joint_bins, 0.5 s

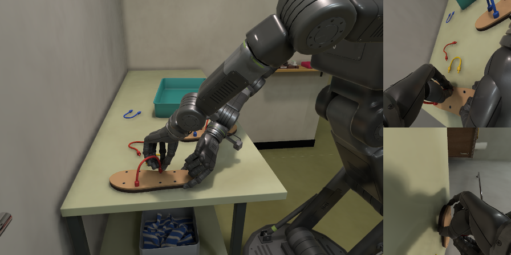R joints 38 15 -68 80 16 -29 -35, 526 62 13, 77 -1 -64, 0 100 -1, 37, tips 16 12 124, 15 84 126, 6 46 63, -10 43 56, -22 42 51. L joints 94 6 -146 65 -25 5 133, 591 36 46, 15 7 -99, -55 83 -3, 0, tips 14 -38 124, 21 -48 125, 4 -55 126, -13 -47 122, -28 -49 109. Torso joints 380. Base. Camera 607 661 454, -15 -89 -42, -99 16 1

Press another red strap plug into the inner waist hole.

127 128 128 126 127 130 128 59 128 128 128 128 128 128 128 128 128 128 128 128 128 128 128 127 128 130 129 72 126 182 0 128 128 128 128 128 128 128 128 128 128 128 128 128 128 128 130 128 128 128
